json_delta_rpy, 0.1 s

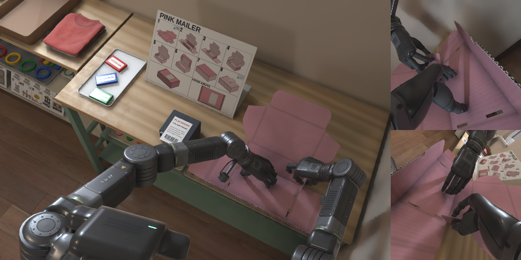R 614 -231 802, 12 -6 -99, 14 99 -5, 24, tips 11 35 123, 20 48 120, 4 100 126, -11 51 114, -28 74 109. L 568 -84 757, 18 -1 -98, -3 100 -2, 83, tips 15 2 124, 21 -96 126, 4 -96 125, -12 -97 122, -27 -97 106. Base. Camera -14 -135 1924, 48 25 -84, 47 -88 1

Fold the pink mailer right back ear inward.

{"right": {"position": {"x": -6.3, "y": 0.8, "z": -3.8}, "rotation": {"roll": -1.6, "pitch": -0.7, "yaw": 0.3}, "grip": 0.09}, "left": {"grip": 0.70}}
